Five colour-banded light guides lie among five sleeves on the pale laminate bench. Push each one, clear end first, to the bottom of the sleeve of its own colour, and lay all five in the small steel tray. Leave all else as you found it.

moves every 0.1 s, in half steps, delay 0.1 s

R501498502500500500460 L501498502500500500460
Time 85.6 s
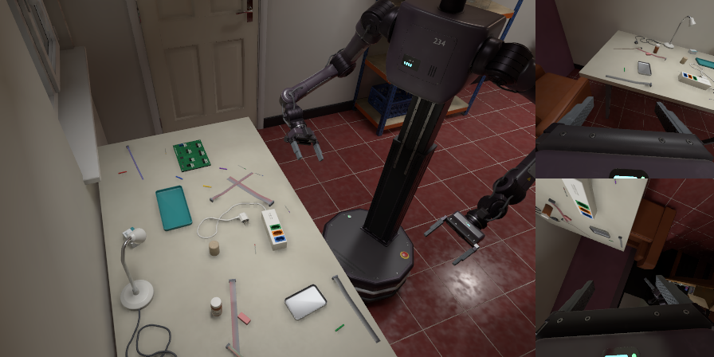C544 R553738526531534411579542544110e589685624 L649744426424550458447491584110e747657489

R500502504500496511460 L503502501503500497460
R499508509500488528460 L509506501508498493460
R496514512499478543500 L513510499513498489500
R494518517498472552460 L516516498516498485460
R490520519499470554460 L518518497518498485460
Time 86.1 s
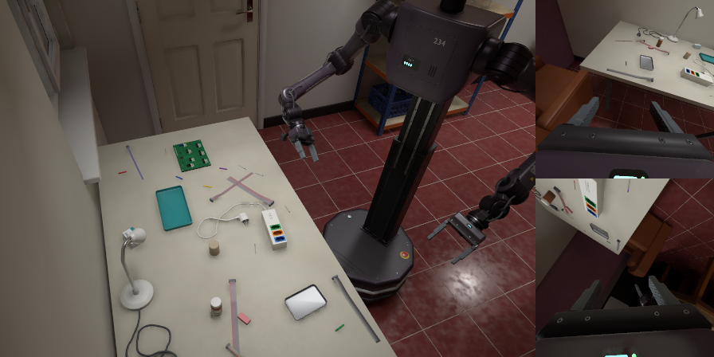C544 R552740528532541415561560552077e586683625 L651746426428558461446488583085e747656487

R491520521499468554460 L518518497518498485460
R491520521497466555460 L518516497516498485460
R493520520498464552473 L521516498516496485472
R490520519498462550500 L521518498517496483500
R491520521498460550500 L519518499517496483500
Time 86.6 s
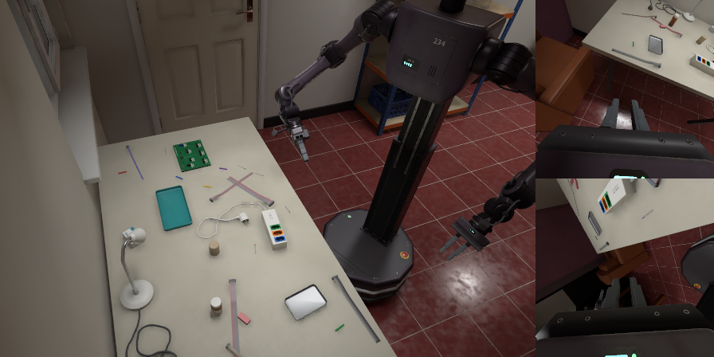C544 R549746533533557425504579561018e579678629 L656751425439573471441483579021e747652481

R491520521499458548500 L519518499515496484500
R491520521498458546500 L519516499515496484500
R491520521498456546500 L521516498517496483500
R491520523497454544500 L521516498515496484500
R491518521497452542500 L521516498515496484500
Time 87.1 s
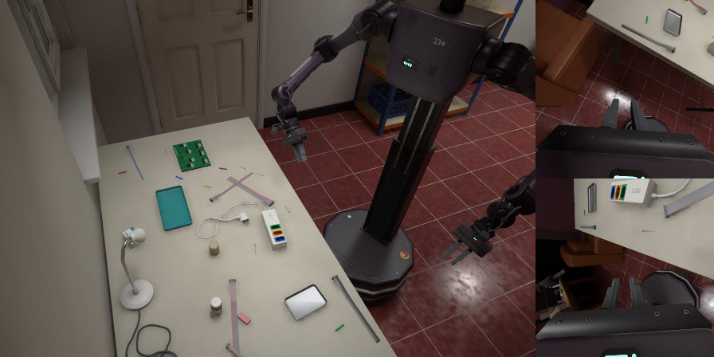C544 R546752538534570437446569548018e570672630 L662756424453586481435481574021e744651473

R491520521499450541500 L521516498515496484500
R491520521500450539500 L521514498514496482500
R491518521498448535500 L521514498514496482500
R491518523498446533500 L521514498514494482500
R491518523498446533500 L521514498514494482500
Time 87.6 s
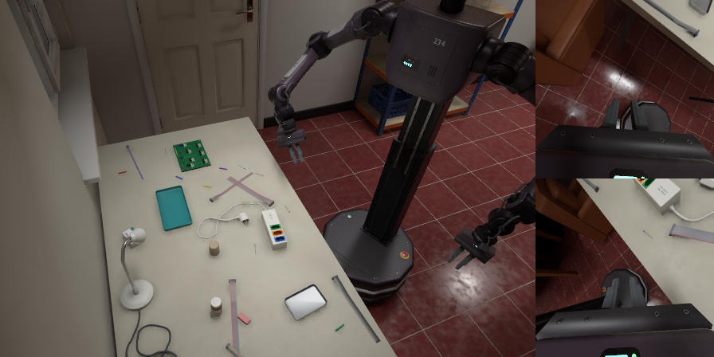C544 R543758544533581452410542509018e562667629 L667761423468594492429482568021e739652467

R491518521498446533500 L520514501514496482500
R491518521499444530500 L522516500513494482500
R491518523499442526500 L521514498513494482500
R491518523498442524500 L521514498514494480500
R491518521500442523500 L519514499512494481500
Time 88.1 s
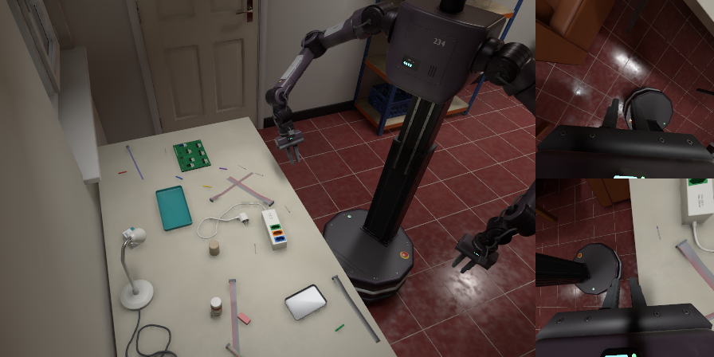C544 R541764549531589467411516458018e556665625 L673765422485599504422486562021e732658463

R489518521500440522500 L522514500512496481500
R491518521499438520500 L522512500512496481500
R491518523500438517500 L521512498512494481500
R491516521501442515500 L519512499511494483500
R492514518502448512500 L518510497509496484500
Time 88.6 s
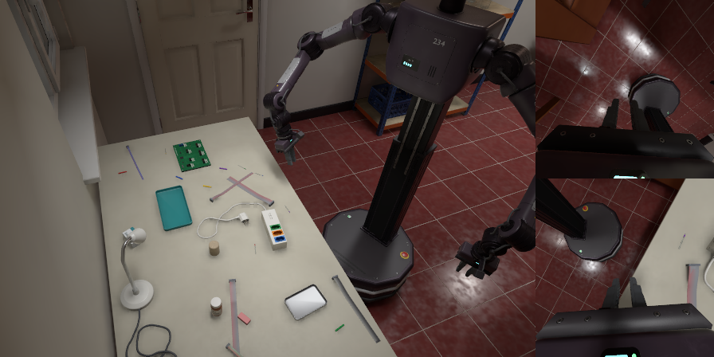C544 R537769555528595485448501415018e552664619 L678770422503599515417494556021e722665459

R495510515501454508500 L517508500509496484500
R497508514500458506500 L511506502508496486500
R497506510501472504500 L507502502503498490500
R500502504501490502500
hold
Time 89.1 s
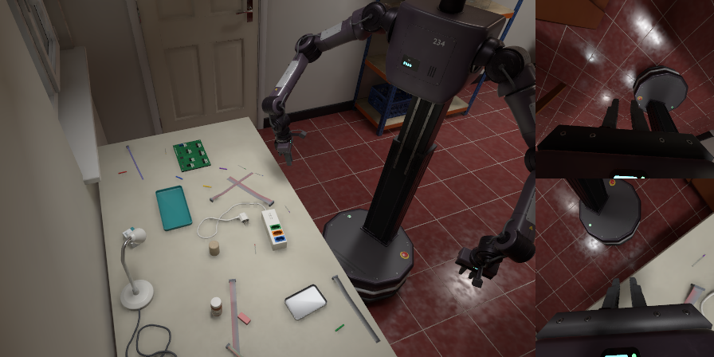C544 R536772558526597495482500402018e549664615 L681772421514597522415500553021e713668456

L503498503500500500500
R501498502500500500500
hold
L498498501
hold
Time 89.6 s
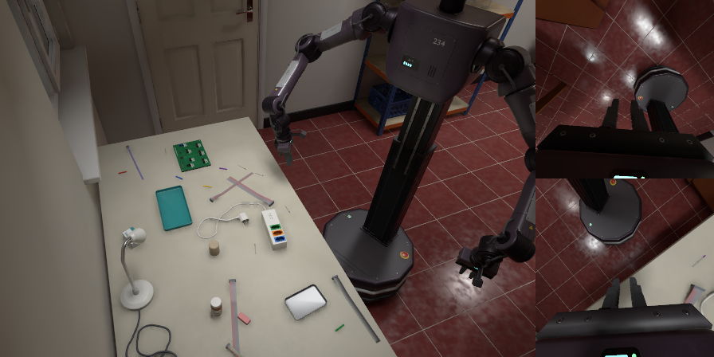C544 R536772558526597495482500402018e549664615 L681772421514597522415500553021e713668456

hold
L503498503
B502500498
L501498502 B508500493
B516501486
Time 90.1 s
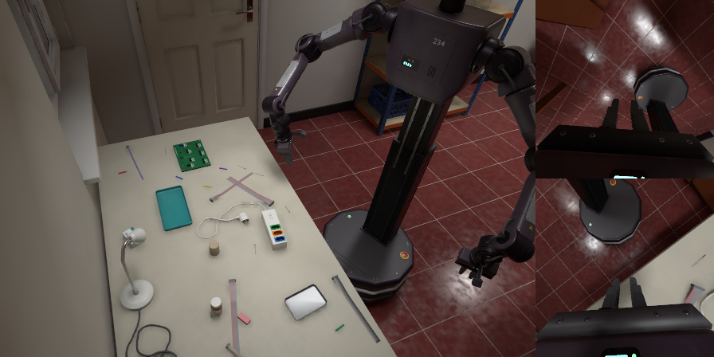C544 R536771558525597495481500402018e549664615 L681771421514597522416500554021e713668455

B525501480
B532501474
B538501469
B542501465
B546500462
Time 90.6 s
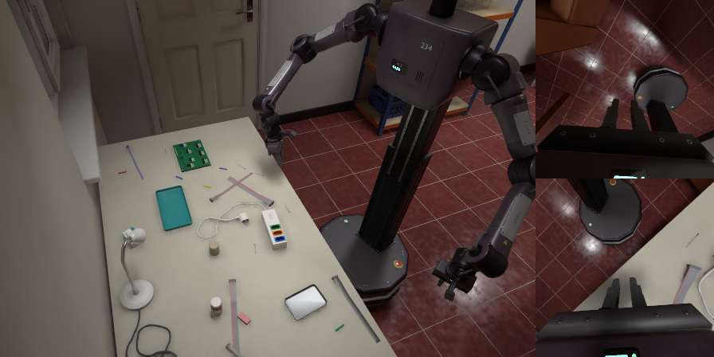C544 R524772557525597493472500404018e544664613 L655771407516597520421500562021e693668440

B549500459
B550500458
B549501458
B548501460
B546501462
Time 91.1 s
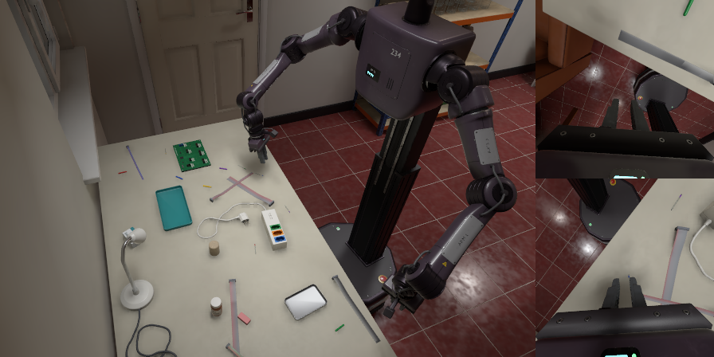C544 R505772560524597489457500410018e534664612 L611772391519597517432500573021e654668418

B542500465
B537500469
B530501474
B523501480
B516501487
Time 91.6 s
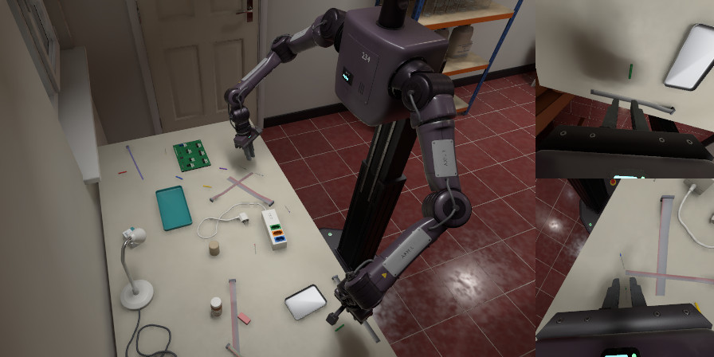C544 R492772564522596486447500415018e526664612 L576771384521597515441500581021e621668404

B508500494
hold
hold
hold
hold
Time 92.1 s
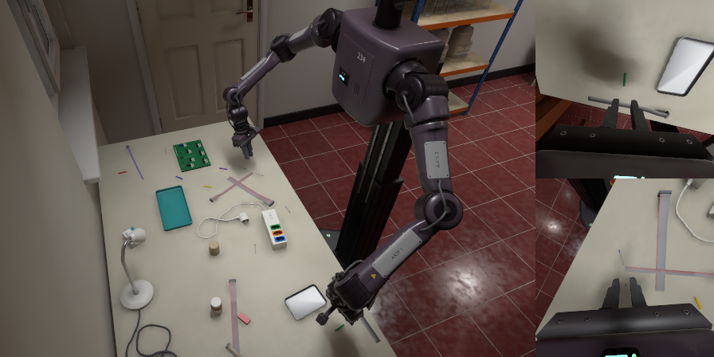C544 R490771565522597486445500416018e525664612 L572771383521597514443500582021e614668402

hold
R497512503 L500512500
R496528506 L502528499
R494544507 L504542499
R491554510 L504554499
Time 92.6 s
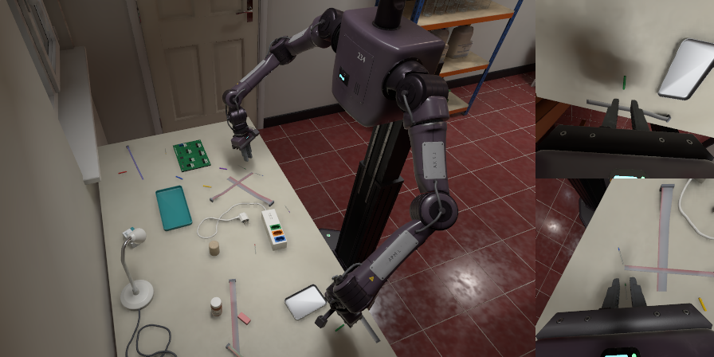C544 R489776566522596486445500416018e524666610 L571776383521597515443500582021e612669403

R491558510 L502560499
R490558508 L499558498
R495544504 L500544500
R501530504 L503528501
R501518502 L503516501
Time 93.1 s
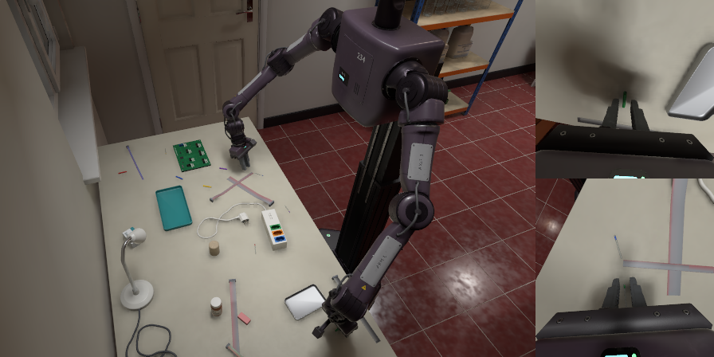C544 R487791567522596486445500416018e522673600 L571791382522596515443500582021e601675407

R503512501 L503510501
L501506502
R503508501
hold
hold
R503504501 L503502501
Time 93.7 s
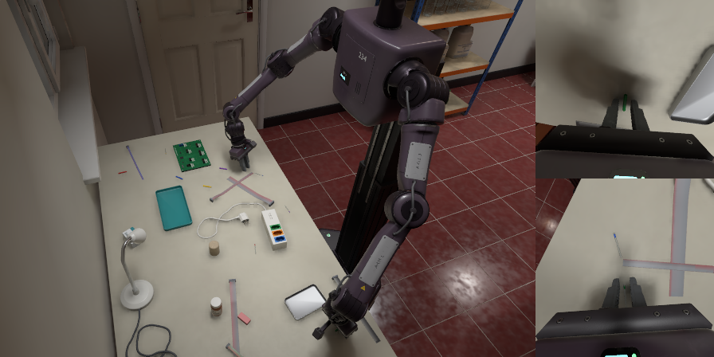C544 R487792567522597486445500416018e521674597 L571792382521597515443500582021e598675409

R503502501500500500482 L503500501500498500479
hold
hold
L501500504
hold
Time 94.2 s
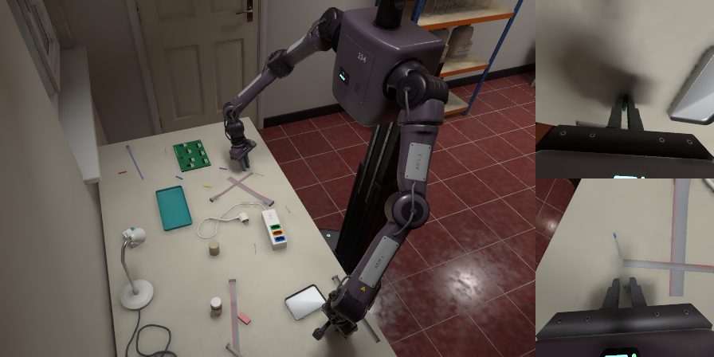C544 R487792567522597486445500416015e521674597 L571792382521597515442500582005e598675408

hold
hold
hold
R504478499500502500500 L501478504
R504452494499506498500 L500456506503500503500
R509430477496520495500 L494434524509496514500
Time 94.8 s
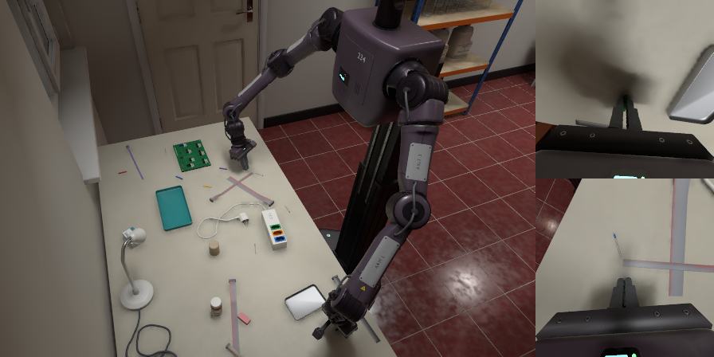C544 R487790567522597486445500417002e522673599 L571790382521597515442500582005e600675408

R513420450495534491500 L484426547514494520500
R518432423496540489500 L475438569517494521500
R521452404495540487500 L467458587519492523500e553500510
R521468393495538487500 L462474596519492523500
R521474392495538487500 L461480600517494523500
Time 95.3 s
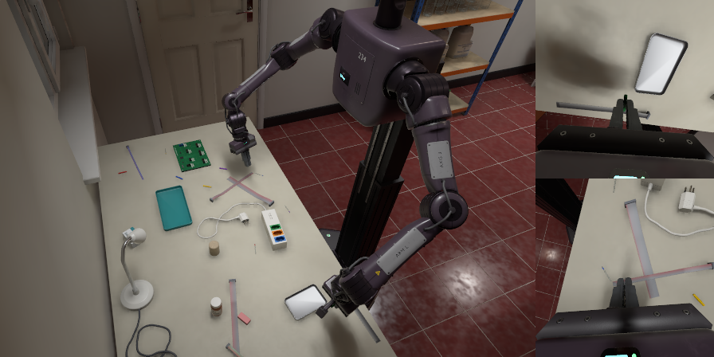C544 R490773551523594476422503437002e525670606 L565774396503596527440480578005e620670405

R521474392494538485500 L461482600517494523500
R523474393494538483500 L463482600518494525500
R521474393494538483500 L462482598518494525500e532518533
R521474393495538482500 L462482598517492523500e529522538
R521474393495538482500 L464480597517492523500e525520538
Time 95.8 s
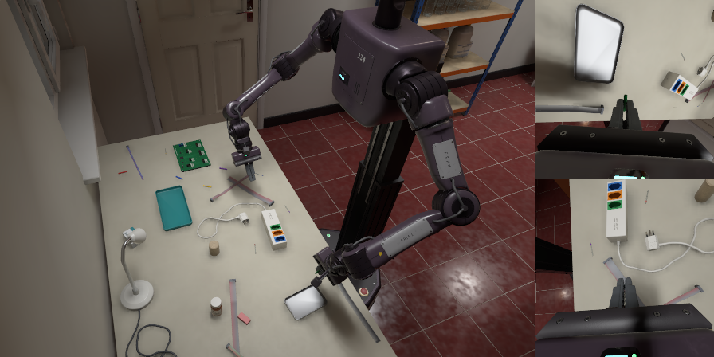C544 R496766521526589462406514469002e526678597 L554769423480589542443455569005e631673412

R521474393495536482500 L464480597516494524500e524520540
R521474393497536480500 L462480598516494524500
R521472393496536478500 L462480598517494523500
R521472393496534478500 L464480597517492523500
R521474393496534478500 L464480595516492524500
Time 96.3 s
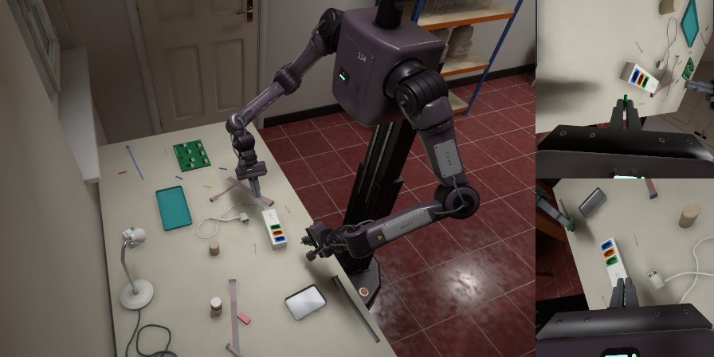C544 R502759490526583450405532502002e528685582 L543764450459574553452433556005e637679423

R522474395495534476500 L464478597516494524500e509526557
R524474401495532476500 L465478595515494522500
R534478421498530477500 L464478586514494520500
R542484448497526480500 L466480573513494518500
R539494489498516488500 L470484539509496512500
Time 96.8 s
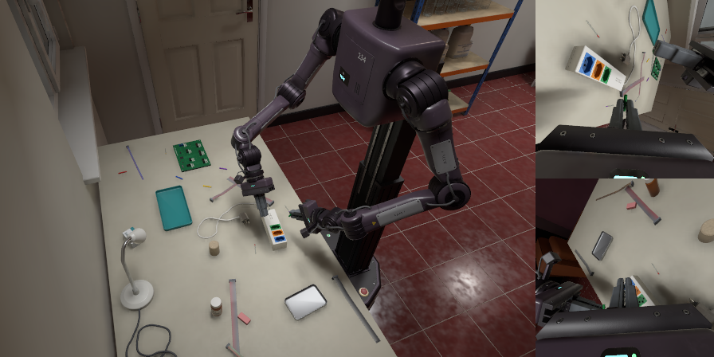C544 R509752462527575440420552529002e532689565 L532758476441555560465417542005e639685437

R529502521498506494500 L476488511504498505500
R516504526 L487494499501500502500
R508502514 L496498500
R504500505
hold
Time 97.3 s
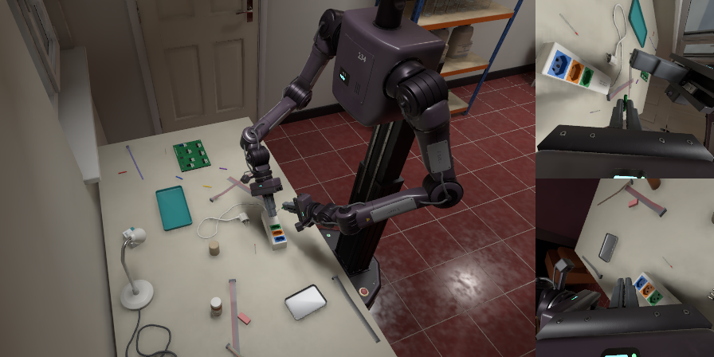C544 R515752464527572436426558534002e538692569 L526756480437549561469413538005e636687440

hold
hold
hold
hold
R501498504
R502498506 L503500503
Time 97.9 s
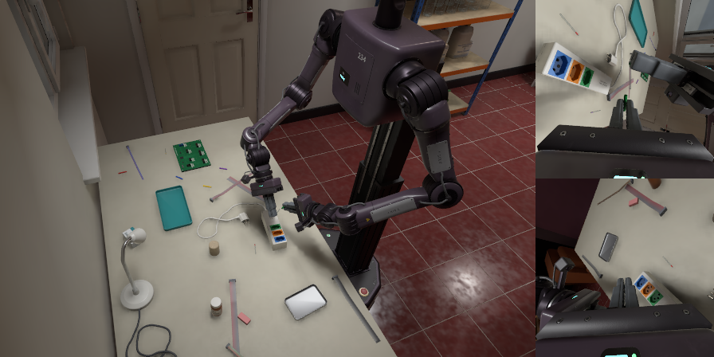C544 R516752464527572437426558534002e538692569 L526756480437549561469413538005e636687440

hold
R503498501
L501498502
hold
R503500503494504502500
R507504506488512507500
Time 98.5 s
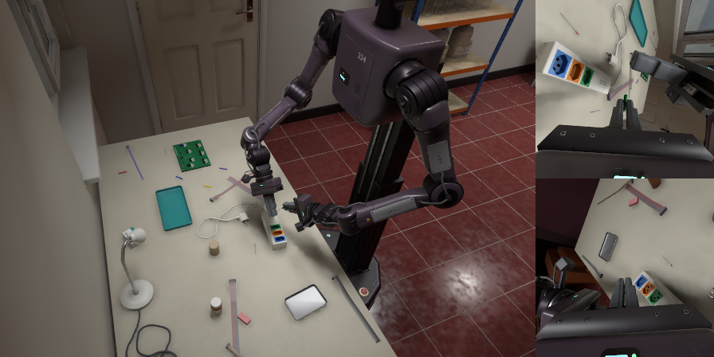C544 R516752464527572437426558534002e539692569 L527756480437549561469413538005e637687440

R508504510486512508500
hold
hold
R498500501500502500500
hold
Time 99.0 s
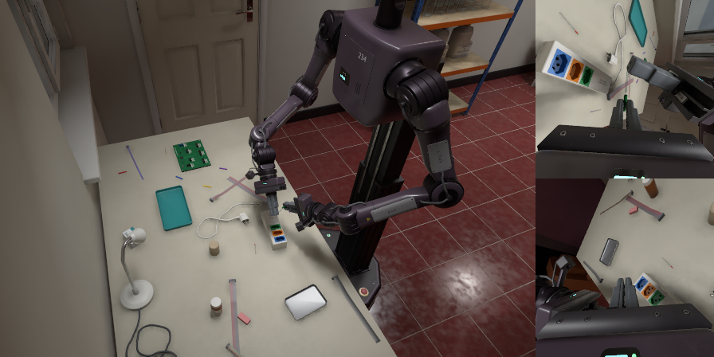C544 R517752465520568430426558534002e545693575 L527756481437549561469413538005e637687440

hold
R503498503
R504498505
R505500509498498501500
R506500511
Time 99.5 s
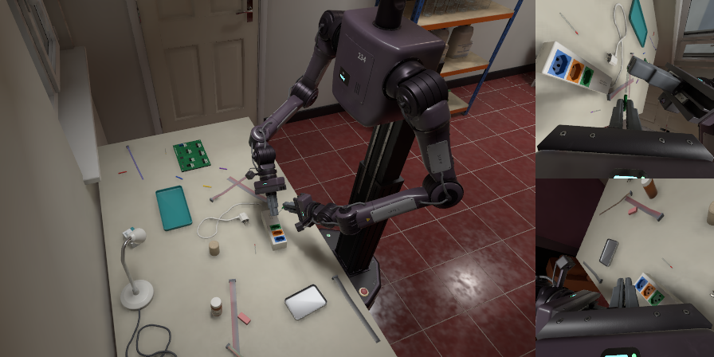C544 R517753465520568430426558535002e545693575 L527756480437549561469413538005e637687440

R505500509
R505500507
R505500507
hold
R501498504
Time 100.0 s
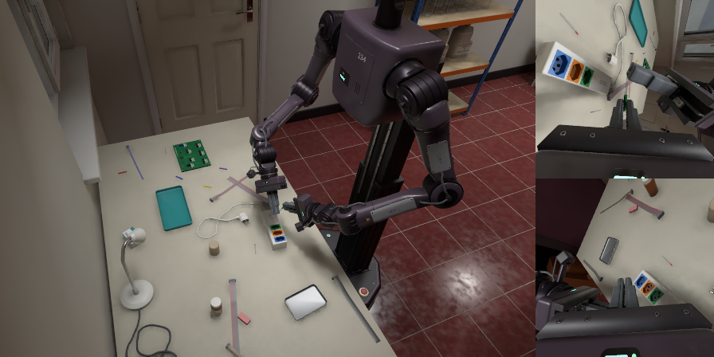C544 R518753467520568429426558534002e546693577 L526756480437549561469413538005e637687440

hold
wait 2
R507500506
R509502514
R510502515
R510502515
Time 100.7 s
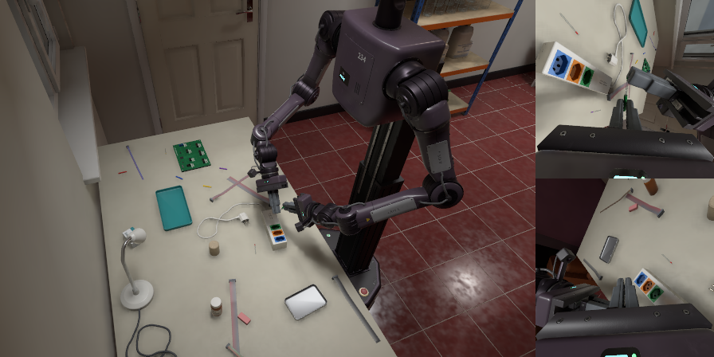C544 R519753469520568429426558534002e547693579 L526756480437549561469413538005e637687440

R510502515
R510502515
R509502514
R509502514
R509502512
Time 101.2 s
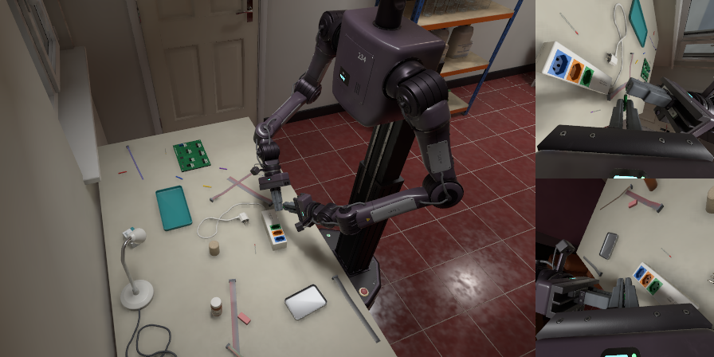C544 R521754472520568429426558534002e549693582 L526756480437549561469413538005e636687440

R508502510
R507500508
R505500507
hold
R504500505 L499498498
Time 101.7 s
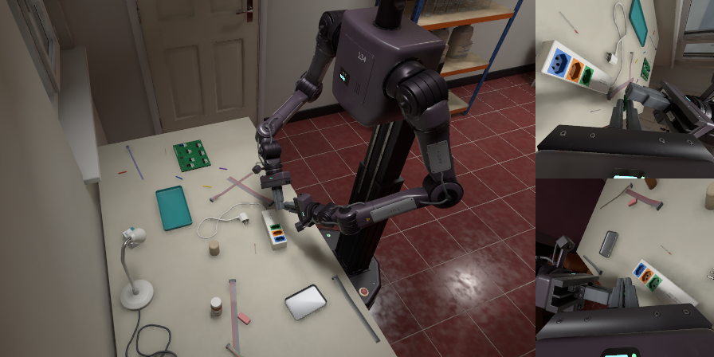C544 R523754474520567429426558534002e550693584 L527756481438549561469413538005e636687440

hold
hold
R503500501
R502500499502500499513
R502500499
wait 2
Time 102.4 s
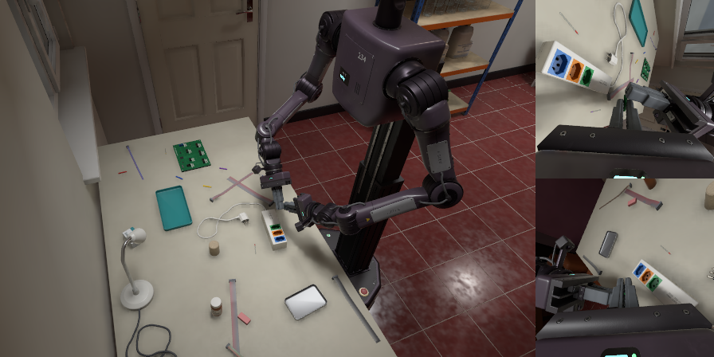C544 R522754474520568429426558534007e550693584 L526756480437549561469413538005e636687440

R498496501
R490486495
R480474493 L504500499501498497500
R474472488501498504500 L509506484503494486500
R476474492501492508505 L514512465505488474500
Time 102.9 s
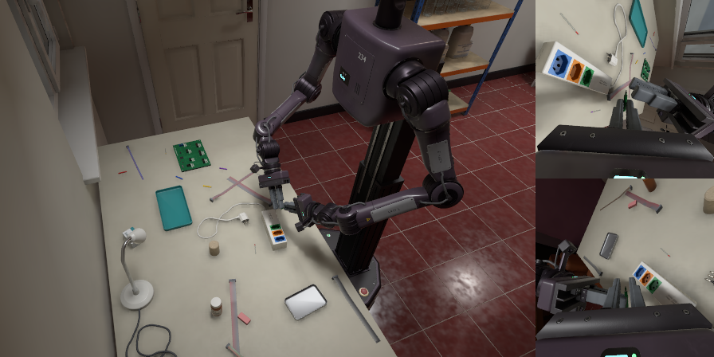C544 R520752473520568429426558534015e549693583 L527756480437549560468413538005e637687440

R495484521505474519500 L521518443507482463500e501496491
R516496554508458533500 L529524425507478457500e499496485
R532508571511452539500 L531526420507476457500
R544518577510450537500 L531526418505474457500
R546522577511448534500 L531524418503472458500
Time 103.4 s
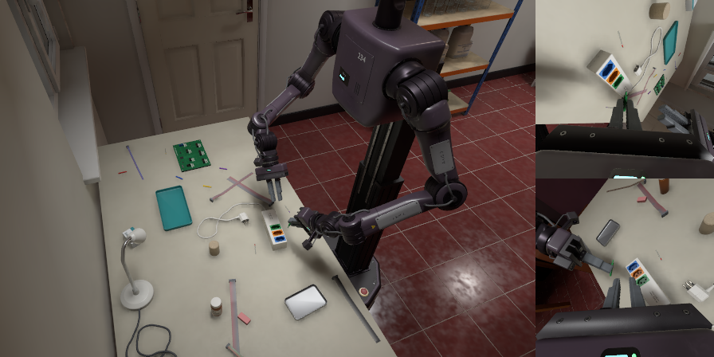C544 R520749482522577440408537513020e542689589 L533762463447565554435428523005e637686436

R546524577510446531500 L531524418503470458500
R546524575509446529500 L531526418502468461500
R547524574510444526500 L530524416500468461500e483500483
R548522576509442524500 L531524418498468462500e479500484
R546522577509442522500 L531524420497466463500e476500481
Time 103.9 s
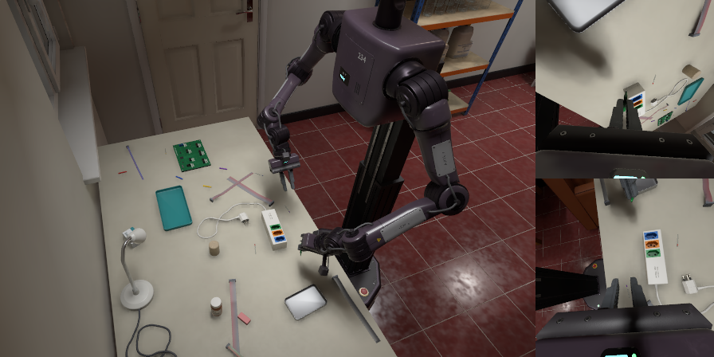C544 R533756503524588459407509465020e540683601 L541769440462582543409459497005e634684430

R546522577510442520500 L533526417497464463500
R546522575509442518500 L531526420495464465500
R542520570508444514500 L527526425493466471500
R537518563508450510500 L524526435493468475500
R529512549507456506500 L520524452491472478500
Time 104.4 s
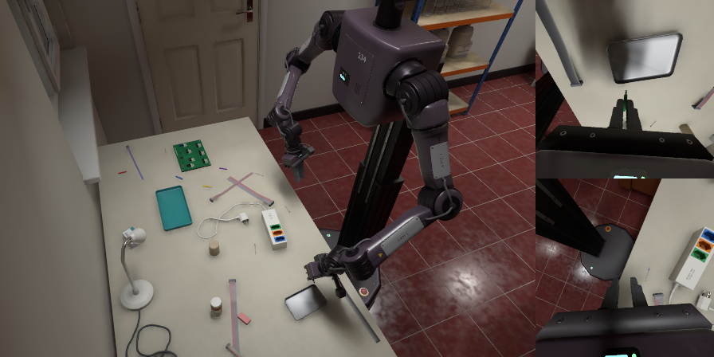C544 R545762523524595480439498421020e539676610 L550777417479593530407490466005e628684424

R522508535506464504500 L516520468493476481500
R510504520503480503500 L507510485496486489500
R505502507 L503502497
R503500503500498500500
hold
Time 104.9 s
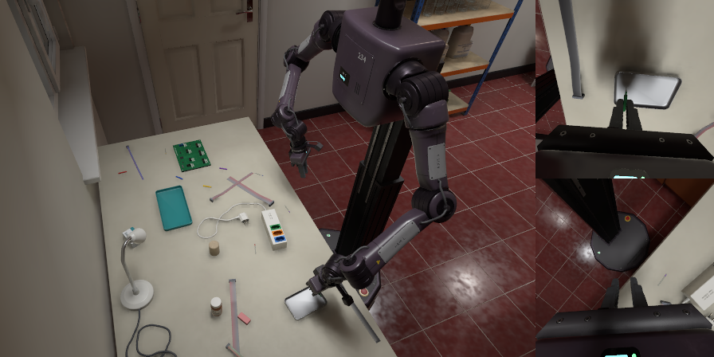C544 R549764531524597490462500407020e538675610 L553781409487597523414500450005e624684423

hold
L503506501
L503516501
L501528504
L501534504
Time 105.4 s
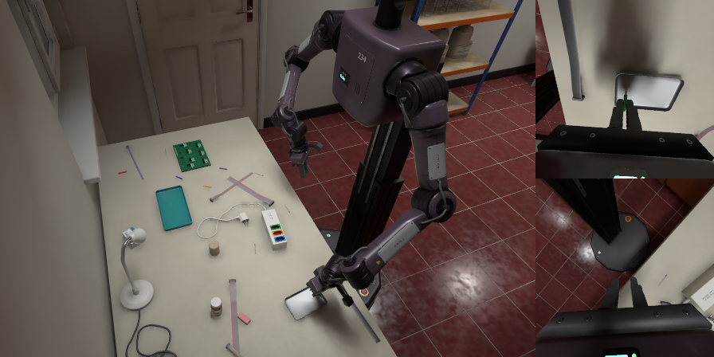C544 R550764531524597490463500407020e538675610 L553783409487597523413500450005e623685423

R501500502 L501528502
L500516500
L503512501
L503510501501500502510
L501504502501500502507
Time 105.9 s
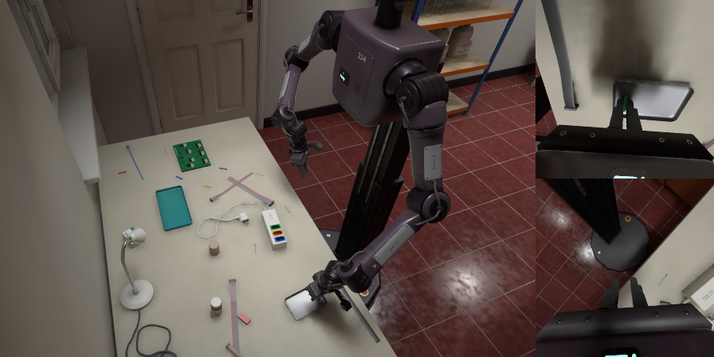C544 R549764531524597490463500407020e538675610 L553790409487597523413500450005e620686424

hold
hold
hold
hold
hold
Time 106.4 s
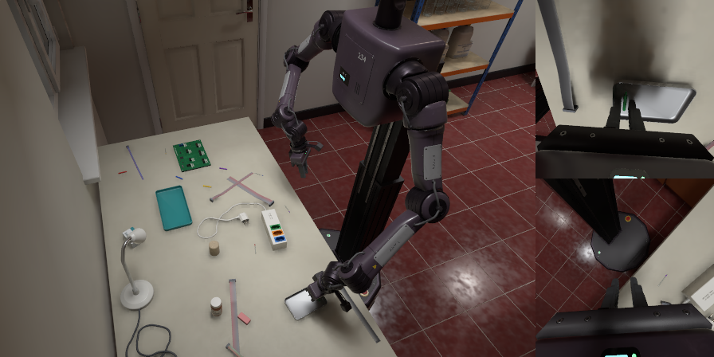C544 R549764531524597490463500407020e538675610 L553791409487596523413500450012e620686424

hold
R504500500500504500497 L503484501498504501500
R506502500500508500497 L504466499497512499500
R508502499501510502500 L510448492496530500500e511486483
R510502498501512502500 L520442484492550501509e513478472
R512502498500514500500 L533450468491560499500e508470460
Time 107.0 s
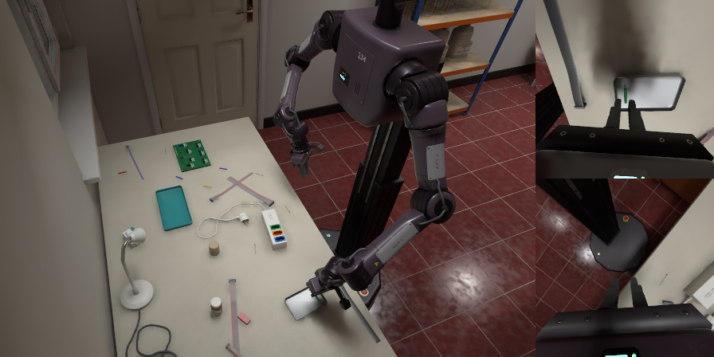C544 R551765531523597489457500410017e539675611 L555782408491597522406499466012e622684422

R512504498500514500500 L543464456495560498500e503468456
R512504498500512500500 L547476448497560499500
R509502496498512501500 L550486447497560497500
R510502498498512501500 L552492446499560496500
R513502499500512500500 L552492446501560497500
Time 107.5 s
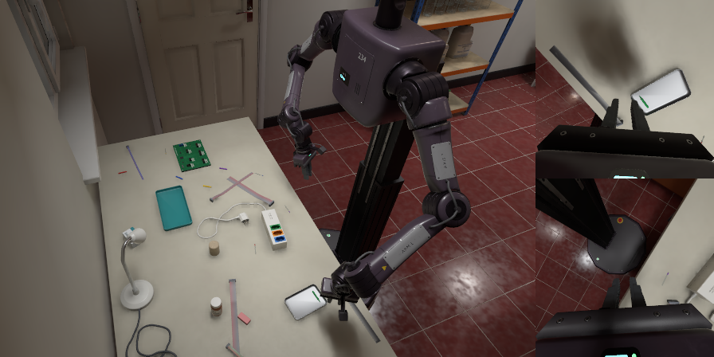C544 R554766530522597486446500416017e541675612 L567775394504598518403500524021e624675411

R512502498500512500500 L552492446501560497500
R512504498500512500500 L550492447503560497500
R510504498500512500500 L545492451503554497500
R508502499498512501500 L541494456503548497500
R507502502498510501500 L535494468505544496500
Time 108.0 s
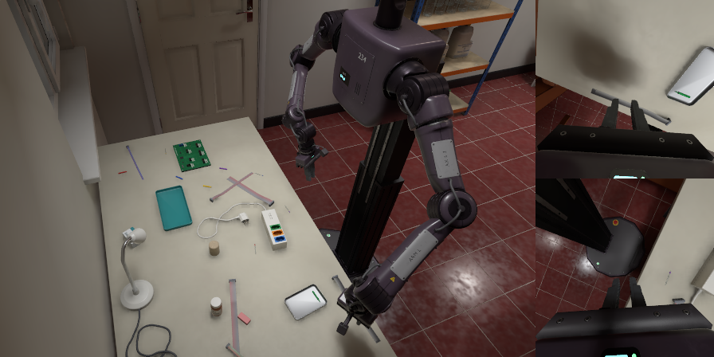C544 R556767528520597484436500423017e544675613 L580773379517597515430501571021e622667403

R505502502500506500500 L524494478505536496500
R503500501 L514496491501520497500
R503500501500502500500 L504498499
hold
L501498502500500500500
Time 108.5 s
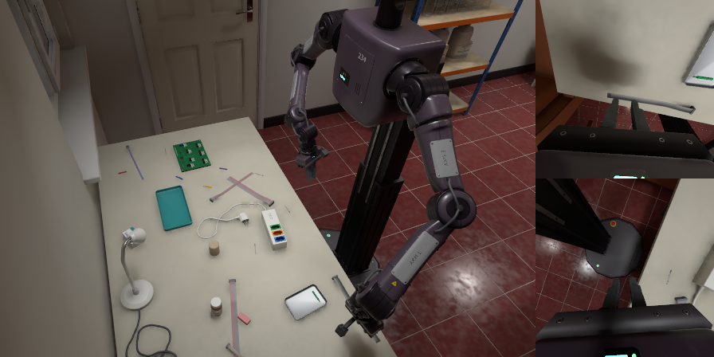C544 R557767528519597483433500426017e545675614 L585773375522597513447500585021e620665401

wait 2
B500499499
B502495492
B506487480
R498500505 B511478465
B515469452
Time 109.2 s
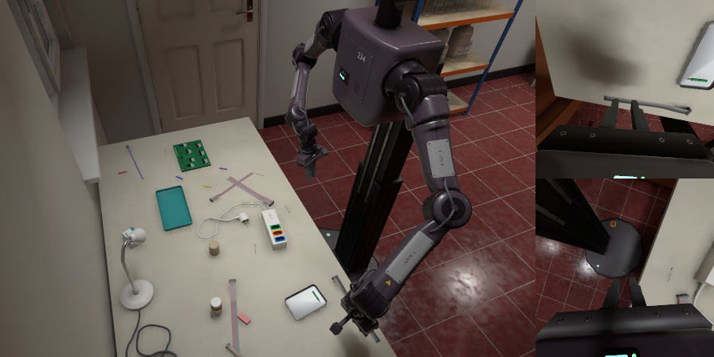C544 R556767531518597483431500428017e546675618 L579773377522597513449500586021e614665402

B517462442
L498496507 B519457435
B520454431
B520453430
B519455432
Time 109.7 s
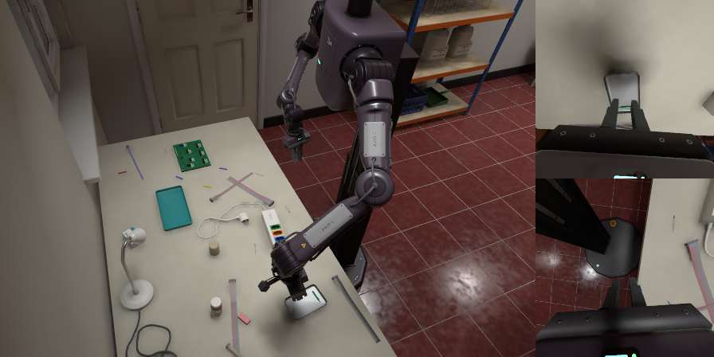C544 R543767559514597479416500445017e554674645 L530773404525597508470500595021e572665420

B518459436
B516464444
B513471455
B510480469
B506489483
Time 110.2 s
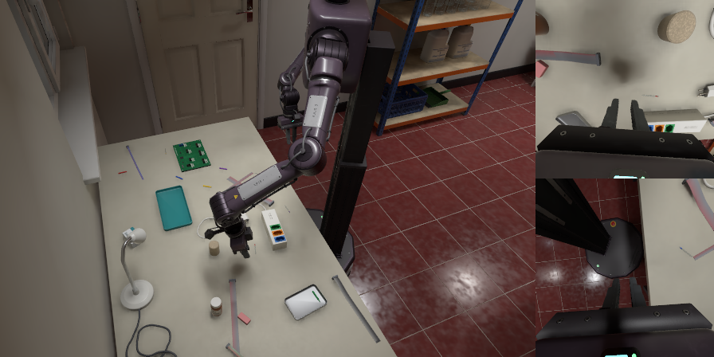C544 R538767589509597476406500466017e568675670 L491773441526597501493501600021e534665446

B503496492
B505496488
B513490474
B520482460
B526476448
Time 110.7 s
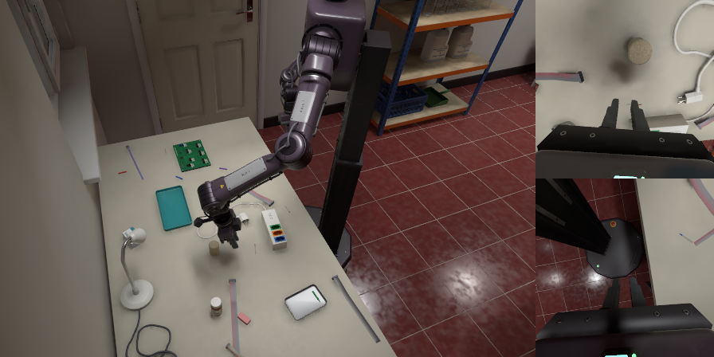C544 R538766595507597476404500473017e572675676 L480773450525597501500499600021e523665455

B530471438
B533468432
B534467430
B534468430
B531470433
